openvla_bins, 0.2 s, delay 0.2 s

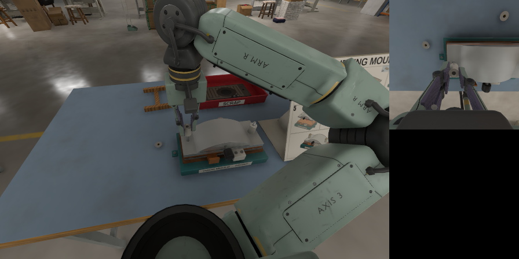R -20 -11 416, 0 67 74, 99 -12 12, 20. Base. Head -10 48. Camera 1285, 0 -67 -74

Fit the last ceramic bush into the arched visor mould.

127 135 135 128 128 128 20 128 128 128 128 128
